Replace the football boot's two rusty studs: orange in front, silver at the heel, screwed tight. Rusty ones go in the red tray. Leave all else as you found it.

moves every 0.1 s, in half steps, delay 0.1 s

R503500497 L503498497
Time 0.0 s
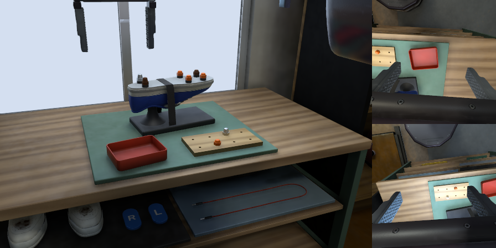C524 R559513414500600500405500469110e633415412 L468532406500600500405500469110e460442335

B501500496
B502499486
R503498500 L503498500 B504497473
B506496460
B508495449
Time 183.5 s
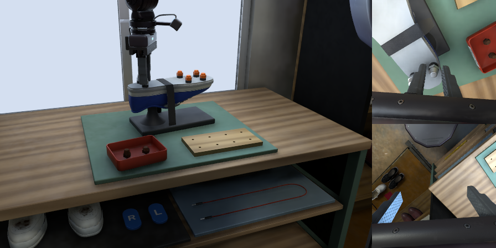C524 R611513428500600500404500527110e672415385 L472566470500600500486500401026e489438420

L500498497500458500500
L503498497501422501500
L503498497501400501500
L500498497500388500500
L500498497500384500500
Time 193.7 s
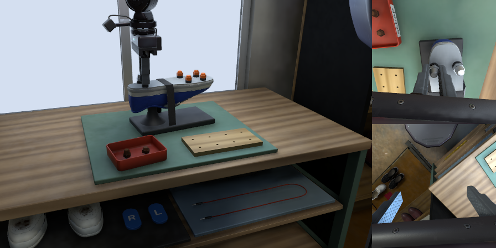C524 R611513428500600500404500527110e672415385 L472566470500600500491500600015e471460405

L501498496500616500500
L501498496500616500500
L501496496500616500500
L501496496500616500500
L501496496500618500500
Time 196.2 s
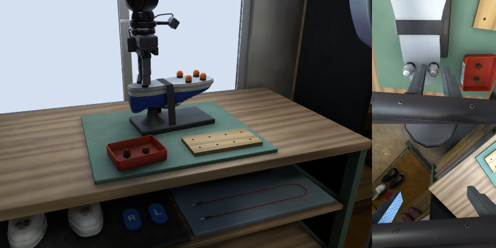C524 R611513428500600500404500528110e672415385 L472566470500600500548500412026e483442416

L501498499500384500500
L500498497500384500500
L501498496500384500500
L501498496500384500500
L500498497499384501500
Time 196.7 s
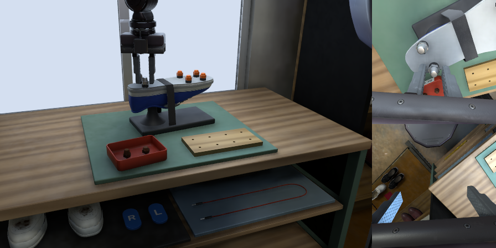C524 R611513428500600500404500528110e672415385 L472566470501600500599499516026e475452408

L501498499499384501500
L503498497500386500500
L501498496501384501500
L501498496501384501500
L503498497500384500500
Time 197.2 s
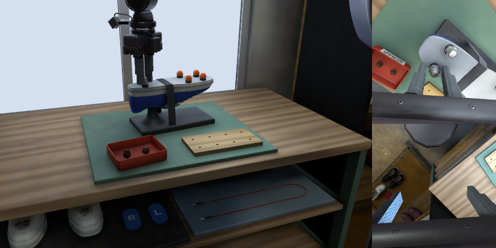C524 R611513428500600500404500528110e672415385 L472567470500600500530500596026e472459405

L501498499500384500500
L500498497500384500500
L500498497500384500500
L501498496500384500500
L503498497500384500500
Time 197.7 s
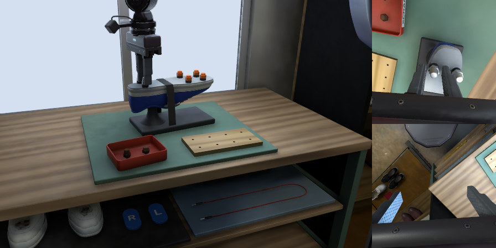C524 R611513428500600500404500528110e672415385 L472567470500600500427500569026e470463403

L503498497500384500500
L501498496500384500500
L501498496500392500500
L503498497500406500474
L501498499500442500500
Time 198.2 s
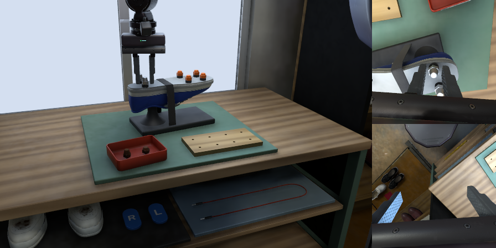C524 R611513428500600500404500528110e672415385 L472567470500600500404500472026e470466403

L501496499500476500500
hold
hold
hold
hold
L501498496500542500500
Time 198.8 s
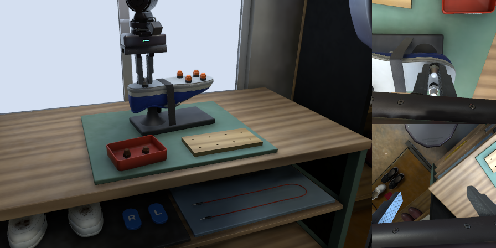C524 R611513428500600500404500527110e672415385 L472567470500600500407500462015e469466403

L501498496500586500500
L501498496500606500500
L501498496500612500500
L501498496500616500500
L501498496500616500500
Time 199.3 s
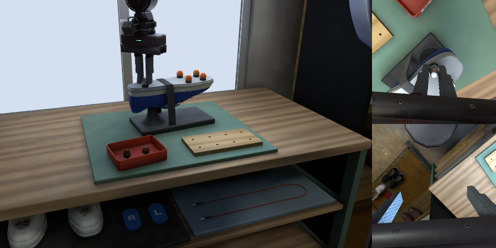C524 R611513428500600500404500528110e672415385 L472567470500600500411500546015e470464403

L501498496500616500500
L501498496500616500500
L501498496500616500500
L501498496500616500500
L501498496500616500500
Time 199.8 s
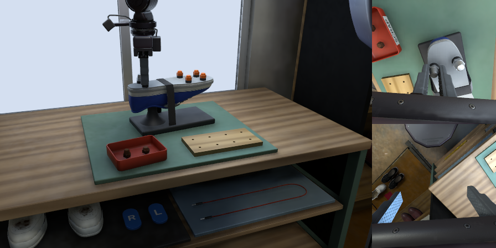C524 R611513428500600500404500528110e672415385 L472567470500600500513500599015e472460405

L501498496500616500500
L501498496500616500500
L501498496500618500500
L501496496500618500500
L501496496500616500500
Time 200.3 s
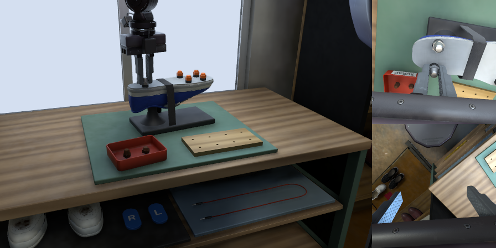C524 R611513428500600500404500528110e672415385 L472567471500600500595500531015e474454408

L501496496500616500500
L501496496500616500500
L501496496500616500500
L501496496500616500500
L500496494499616501500
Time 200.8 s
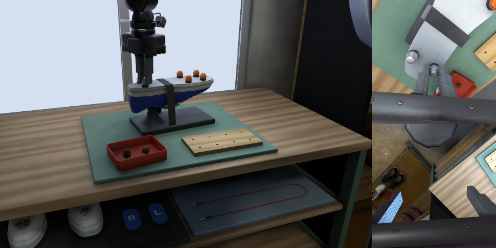C524 R611513428500600500404500527110e672415385 L472567471501600500577500436015e478448412

L500496494500616500500
L501496496500610500500
L500496497501596501511
L500496497500556500500
L500496497499518501500
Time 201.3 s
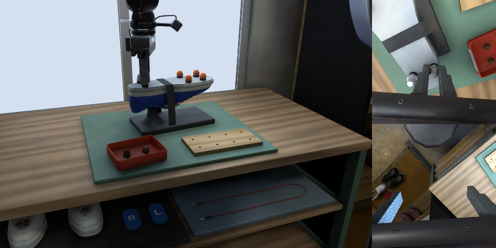C524 R611513428500600500404500527110e672415385 L473567470500600500488500401015e486440419

hold
L500498497500492500500
L500498497501450499500
L501498499501408501500
L501498496501388501500
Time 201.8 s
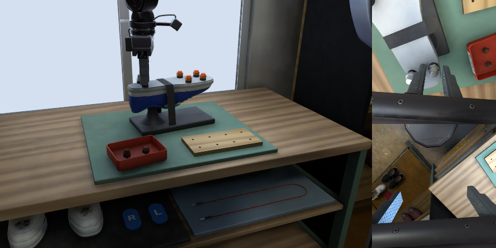C524 R611513428500600500404500527110e672415385 L472567470500600500513500401026e485441418

L501498496500384500500
L503498497500384500500
L501498499500384500500
L501498499500384500500
L501498496500384500500
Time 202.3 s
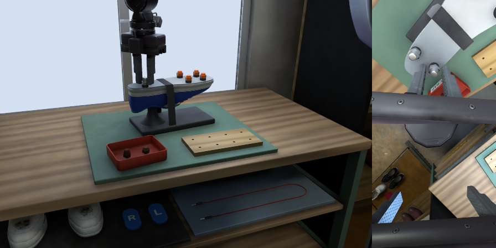C524 R611513428500600500404500527110e672415385 L472567470500600500594500467026e478449411

L501498496500384500500
L501498496500384500500
L501498496499384501500
L503498497499384501500
L501498499501386501500
